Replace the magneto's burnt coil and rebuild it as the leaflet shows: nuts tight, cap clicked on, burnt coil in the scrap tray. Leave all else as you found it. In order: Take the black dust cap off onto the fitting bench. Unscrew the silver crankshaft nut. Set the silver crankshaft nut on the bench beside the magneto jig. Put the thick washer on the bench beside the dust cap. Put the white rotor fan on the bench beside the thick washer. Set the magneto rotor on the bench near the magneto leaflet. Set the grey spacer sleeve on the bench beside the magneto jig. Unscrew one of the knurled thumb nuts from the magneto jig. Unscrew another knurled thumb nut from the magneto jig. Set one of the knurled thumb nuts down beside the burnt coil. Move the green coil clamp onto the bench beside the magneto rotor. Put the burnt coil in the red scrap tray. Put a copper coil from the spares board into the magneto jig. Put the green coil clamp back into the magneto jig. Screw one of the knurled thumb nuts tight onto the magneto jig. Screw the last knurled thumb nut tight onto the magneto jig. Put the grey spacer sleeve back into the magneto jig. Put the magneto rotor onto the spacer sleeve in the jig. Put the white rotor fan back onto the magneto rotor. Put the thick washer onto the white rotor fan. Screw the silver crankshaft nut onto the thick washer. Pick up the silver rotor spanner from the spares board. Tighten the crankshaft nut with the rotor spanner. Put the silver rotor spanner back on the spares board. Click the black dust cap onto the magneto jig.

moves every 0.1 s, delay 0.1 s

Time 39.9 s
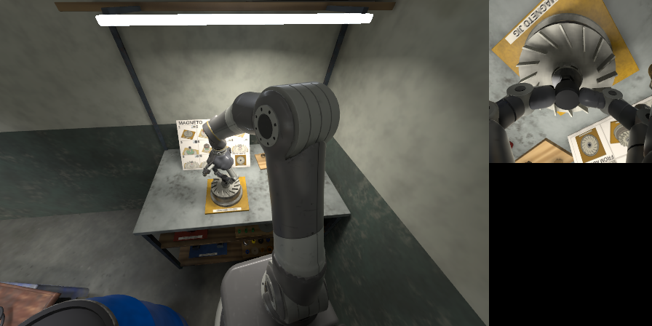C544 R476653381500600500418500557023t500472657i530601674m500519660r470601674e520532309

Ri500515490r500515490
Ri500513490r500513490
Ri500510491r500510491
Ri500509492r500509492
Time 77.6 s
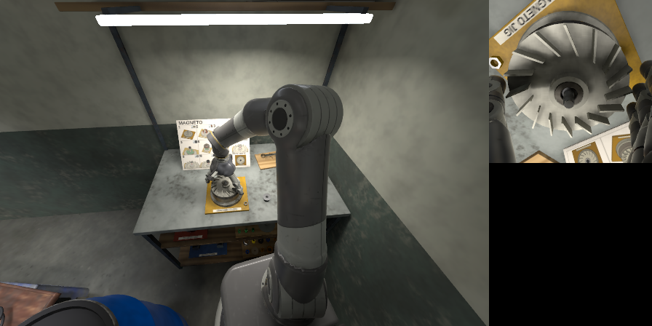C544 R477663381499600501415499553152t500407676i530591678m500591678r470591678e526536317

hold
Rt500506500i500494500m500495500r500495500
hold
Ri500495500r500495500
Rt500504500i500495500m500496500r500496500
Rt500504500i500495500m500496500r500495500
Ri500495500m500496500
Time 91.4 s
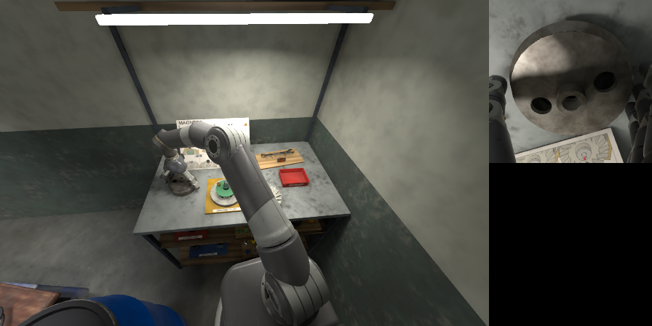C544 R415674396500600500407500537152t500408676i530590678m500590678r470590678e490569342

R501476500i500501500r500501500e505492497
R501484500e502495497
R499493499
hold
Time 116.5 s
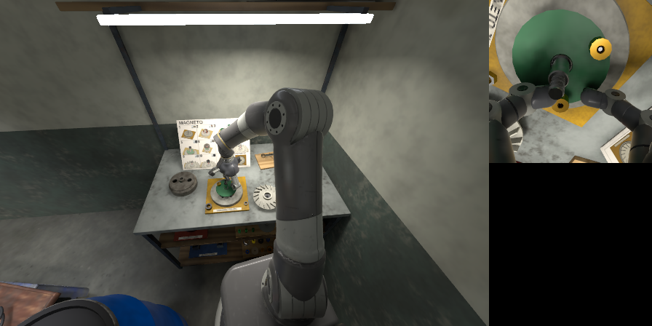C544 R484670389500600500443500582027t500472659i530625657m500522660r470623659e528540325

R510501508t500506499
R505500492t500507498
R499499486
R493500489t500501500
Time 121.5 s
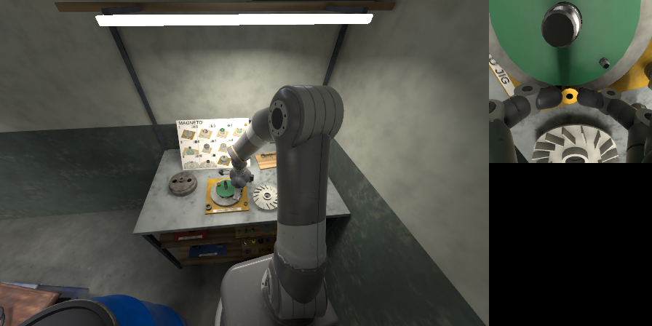C544 R496678378500600500525500597015t500479657i530595676m500517660r470594676e527536318

R500499500500501500500t500498500m500501500
R500499500t500497500m500502500
R500498500t500497499m500503499
R500496500t500495500i500508496m500506499r500509496
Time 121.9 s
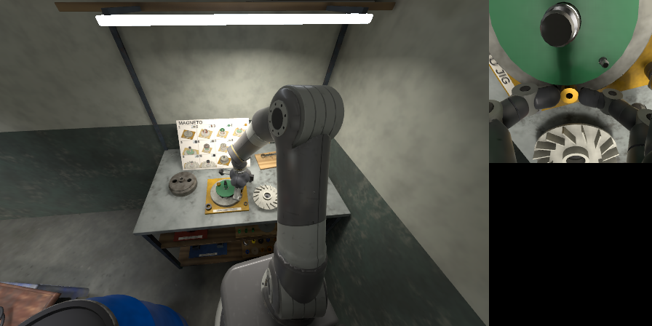C544 R496677378500600500526500597020t500476658i530595676m500519660r470594676e527536318

R500488500i500519490m500506500r500519490
R500477500t500498501i500520488r500520489
R500463500i500516489r500518488
R498454501500501500500r500513490
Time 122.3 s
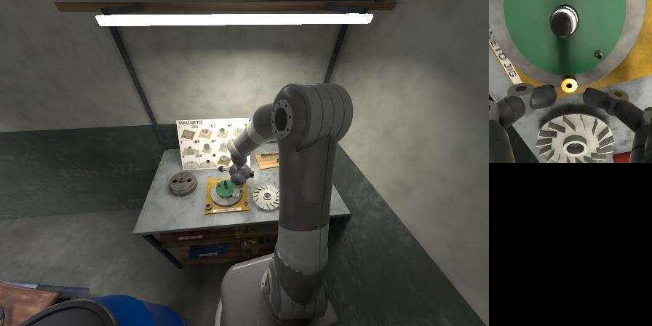C544 R496667378500600501526499597029t500472658i530613667m500525660r470614665e528532311

R489456503499511500500i500507494r500510492
R478463506499522500500
R469477509499531500500
R464489510499537500500
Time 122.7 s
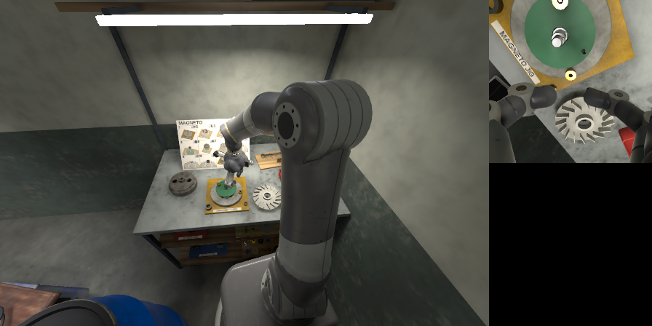C544 R488651380500600500554500584029t500472658i530614666m500525660r470624657e525530305

R461495511500540500500
R460497511500540500500
R466511508500533500500
R476529506501524500500
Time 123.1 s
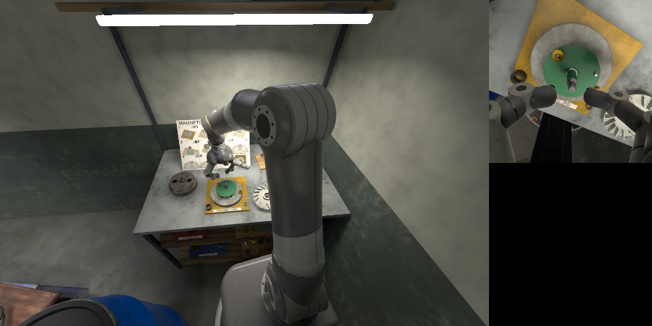C544 R471652385501600499591500541029t500472658i530614666m500525660r470624657e517534312

R487539504501513501500
R496540501
R501532500r500500499e498510515
R501522500e500507511
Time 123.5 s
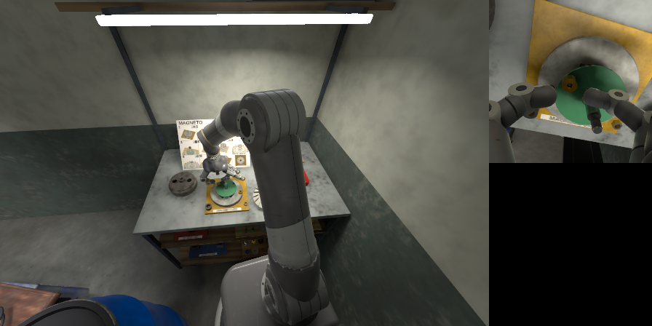C544 R468668385500600499595500530029t500472658i530614666m500525660r470624658e513539321

R501511500r500501499
R500504499r500505496
R500501499500501500500r500505496
Rr500503497
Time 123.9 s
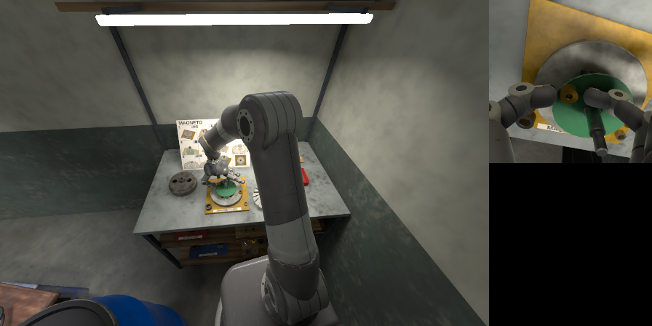C544 R468671385500600500595500530029t500472658i530614666m500525660r470625657e512540322

R500500500500500500500
hold
Rt500504500i500510491m500497500
Rt500505500m500495500
hold
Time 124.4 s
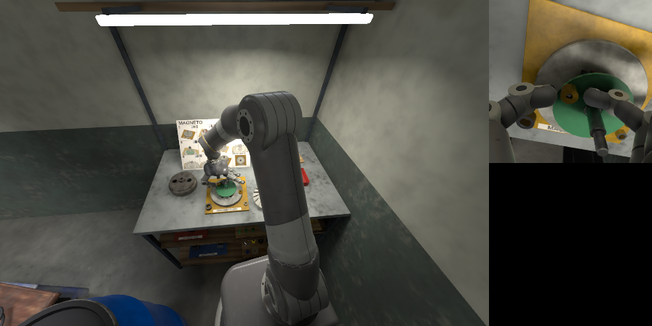C544 R468671385500600500595500530027t500474658i530616664m500524660r470622660e512540322

Rt500504500m500495500
Rt500503500m500495500
Rt500498499m500495500
Rm500499500
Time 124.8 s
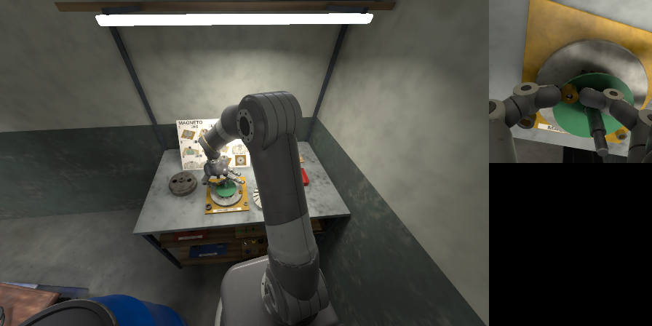C544 R468671385500600500595500530017t500477658i530619662m500518660r470622660e512540322

Rt500504497i500504496m500493496r500501499
R500500500t500510495i500501499m500486491r500498502
Rt500515493i500497502m500479487r500494505
R500499500500498500500t500513494i500495504r500492506
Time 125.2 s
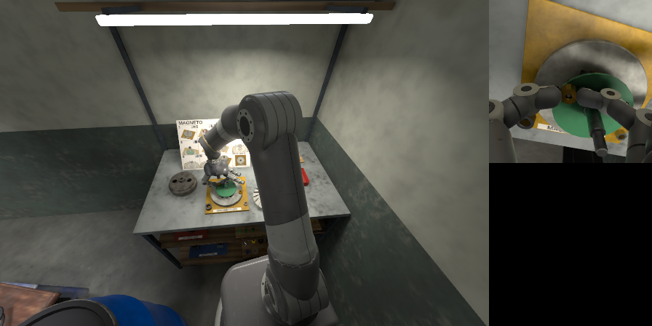C544 R468671385500600500595500530014t500479656i530616664m500516658r470619662e512540322

R500499500500486500500t500513494i500495504m500480489r500492506
R500499500500472500500i500497502r500494504
R500500500500465500500i500498501r500498502
R500500500500464500500i500498501m500479488
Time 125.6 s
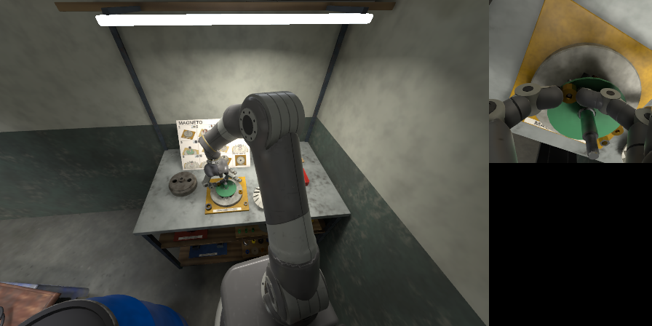C544 R468671385500600500578500562013t500479657i530609669m500516659r470607671e515541323

R500500500500465500500i500497502r500501499
R500500500500466500500i500495503
R501500500500478500500i500495503r500497502
Ri500497502r500496502
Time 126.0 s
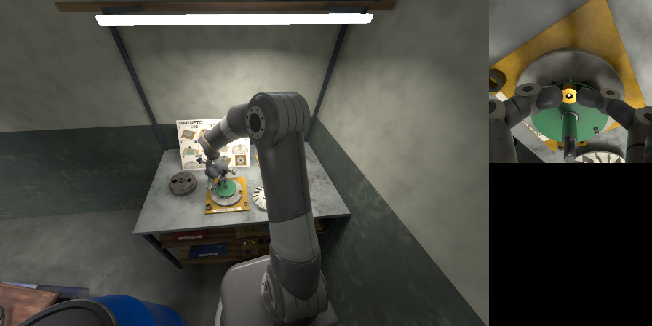C544 R467671386500600500542500591013t500479657i530605672m500516659r470607670e517541325

Ri500497501
hold
Rt500510495i500499500m500483491r500498501
R501500500t500504498i500502499m500493497r500500501
R500500501500500500500t500499500m500501500r500501500
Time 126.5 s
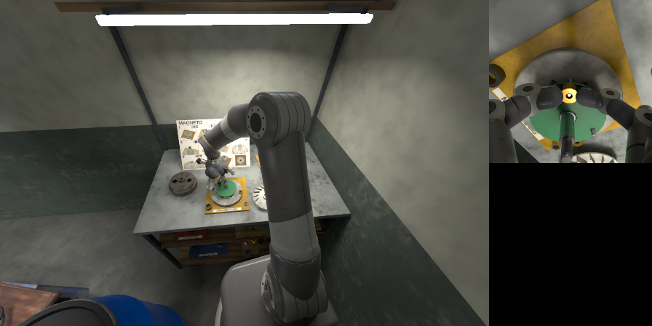C544 R467671386500600500542500591013t500479657i530603673m500516659r470603673e517541325

R495500503t500498500m500502500
R489501506t500497500m500503500r500501499
R491501511t500497500r500504497
R499500513t500498500i500504498m500503500
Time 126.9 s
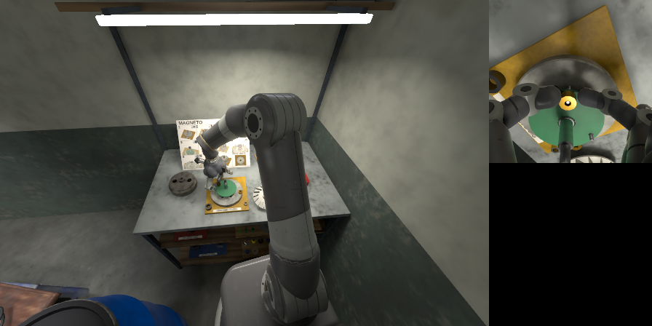C544 R465671387500600500541500591018t500477657i530604672m500519660r470601674e516542326

R508499504i500512492m500503500r500516489
R514500493m500502500r500513491e510494495
R522500491t500502500i500508494r500512492e513493493
R525500495r500507495
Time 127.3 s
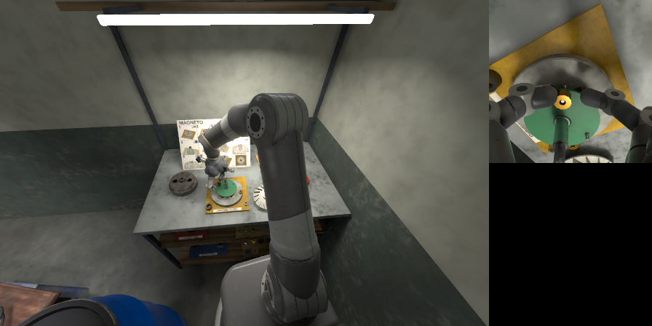C544 R469671387500600500542500591026t500471659i530615665m500521660r470610669e519542326

R512501490t500506499r500507495
R496501480t500507498r500505496
R486499487t500503499i500502498r500505496
R483499503t500500499i500505496r500505496
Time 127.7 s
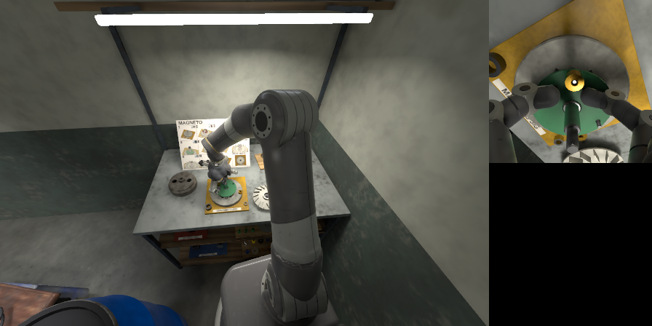C544 R469671382500600500542500591022t500477658i530616664m500523660r470616665e519540323

R481501508t500499500i500506495
R479501505r500505496
R490499511m500496499
R506500521
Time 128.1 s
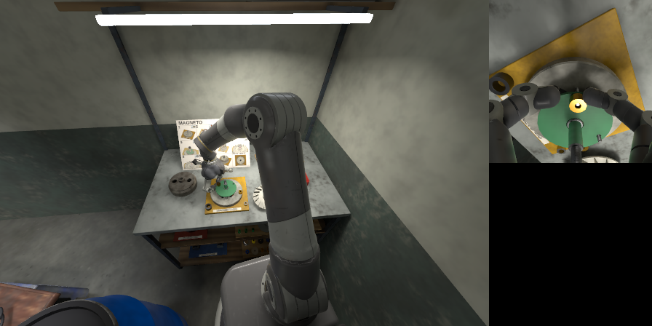C544 R463671386500600500541500591023t500476657i530622659m500522660r470621661e516543327

R515500514i500501499m500499500r500503497
R516500497i500502499
R522500491m500501500r500503497
R526500495r500504496
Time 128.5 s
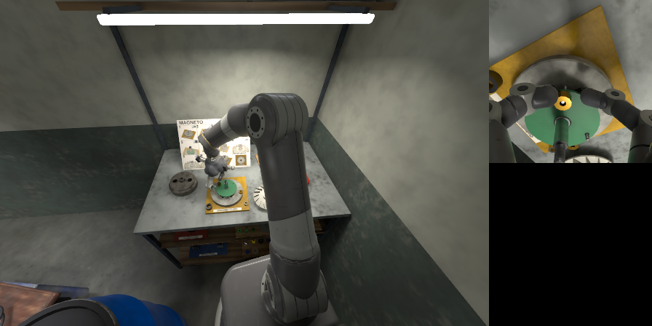C544 R469670387500600500542500591026t500472659i530624658m500521660r470620661e518542326

R514501490t500504499
R497501481t500506499
R485499486t500503499r500505496
R483499502t500501500i500500499
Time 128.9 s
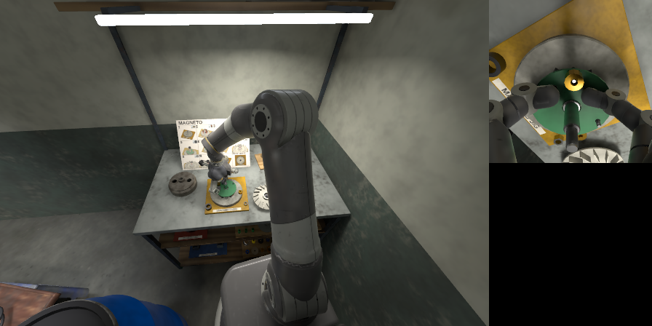C544 R469670382500600500542500591024t500476658i530624658m500524661r470621660e518539323

R481501508i500501499
R479501505t500499500i500501499m500497499r500501499
R490500512m500495499
R506500522
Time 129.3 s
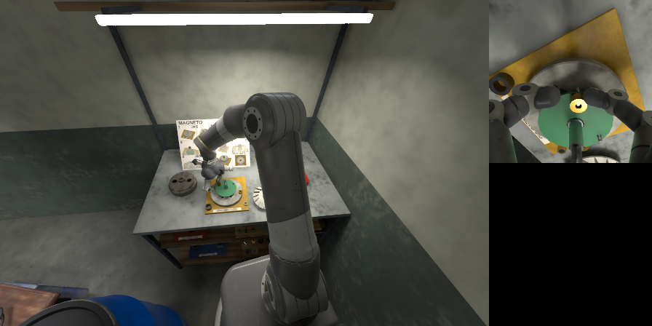C544 R463671386500600500541500591023t500476658i530625657m500523660r470625657e515543327

R516500514m500499500e510502506
R517500496
R522500491
R526500495t500503499
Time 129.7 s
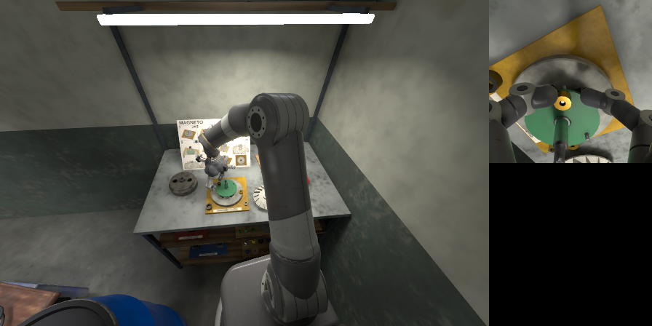C544 R469671387500600500542500591026t500472659i530625657m500521660r470625657e519542327

R513500490t500505499
R497500480t500507498
R486500486t500503499
R483500503t500501500
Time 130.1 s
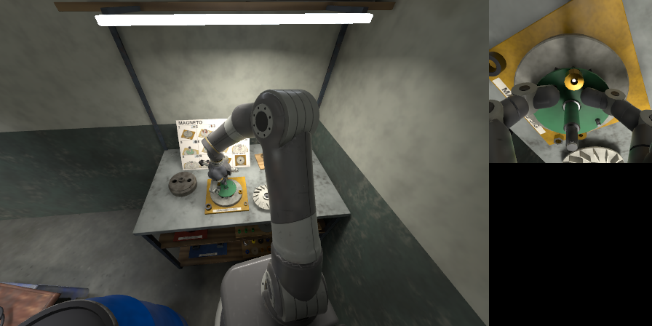C544 R469670382500600500542500591023t500477658i530625657m500523661r470625657e519539323

R480501508t500499500
R478500505
R490499511m500496498
R507500521
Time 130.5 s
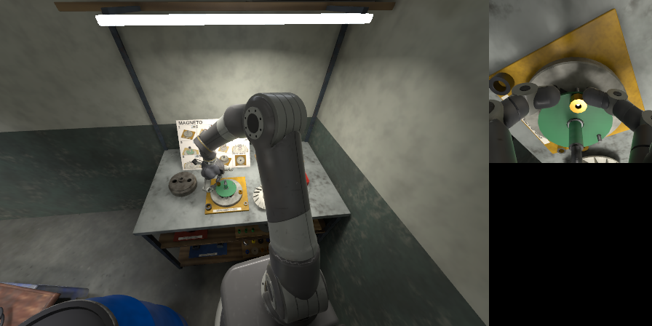C544 R463670386500600500541500591023t500476658i530625657m500523660r470625657e516543327

R516500514m500499500
R516500497
R522501491
R526501495t500503499
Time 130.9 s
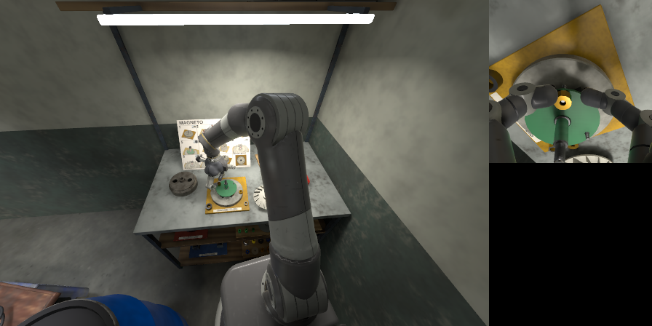C544 R469670387500600500542500591026t500472659i530625657m500522660r470625657e518542326

R513500490
R496500481t500506498
R485500486t500503499
R483500502t500501500
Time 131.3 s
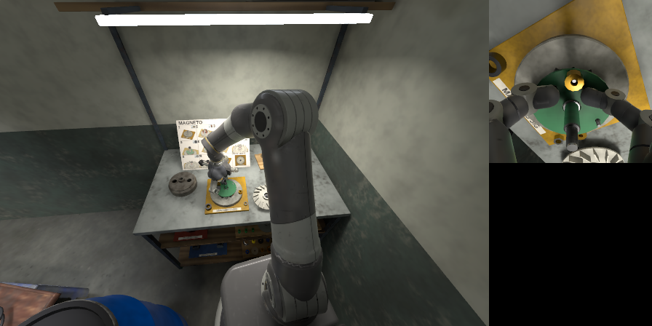C544 R469670382500600500542500591023t500476658i530625657m500523661r470625657e518539323

R481500508t500499500m500499499
R479500505
R490500512m500496498e498508511
R505500521
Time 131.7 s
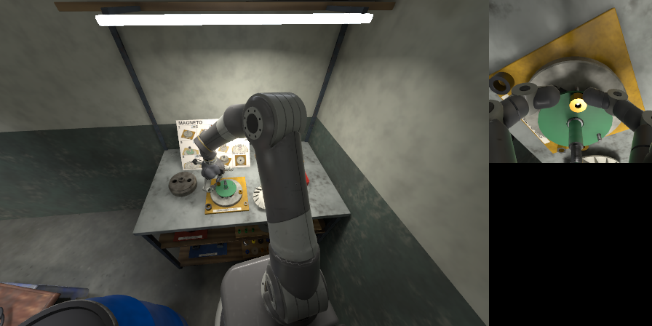C544 R463670386500600500541500591023t500476658i530625657m500523660r470625657e516543327

R515500514m500499500
R517500497
R522500491t500501500
R526501495
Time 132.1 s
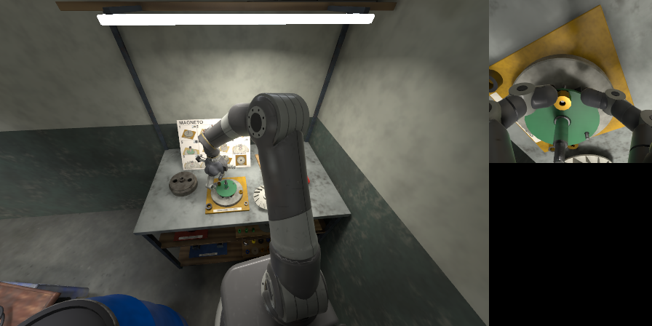C544 R469670387500600500542500591026t500472659i530625657m500522660r470625657e519542326

R513501490t500505499
R496500481t500506498
R486499486
R483500502t500501500
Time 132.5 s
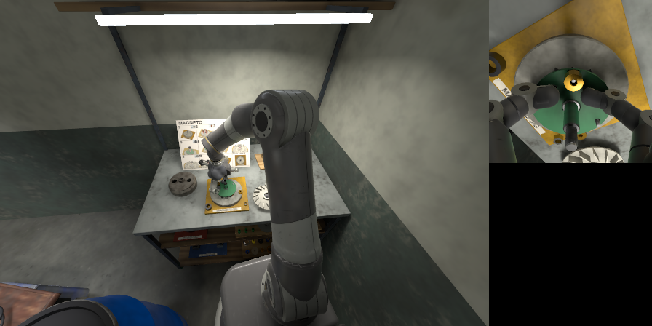C544 R469670382500600500542500591023t500476658i530625657m500523660r470625657e519539323

R481501508m500499500
R478501504t500499500
R489499505
R504500510m500496499
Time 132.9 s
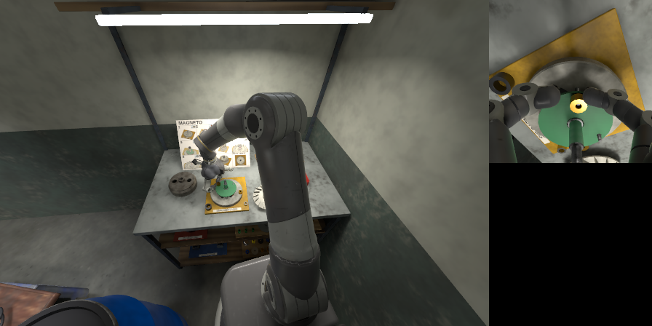C544 R463670385500600500541500591023t500476658i530625657m500523661r470625657e516542326

R513500507m500498499
R513500498m500500499
R508499495m500501500
Rm500501500
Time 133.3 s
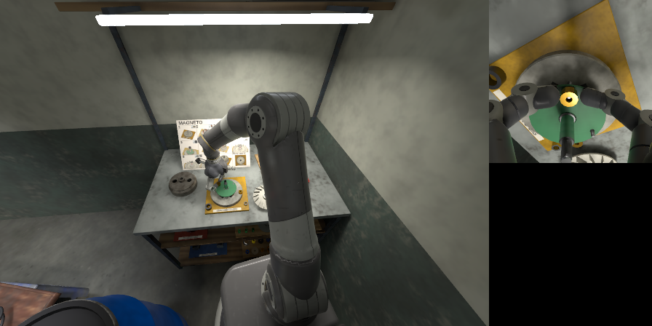C544 R467670386500600500542500591022t500476658i530625657m500522660r470625657e518541325

hold
hold
R494500503
R489500507
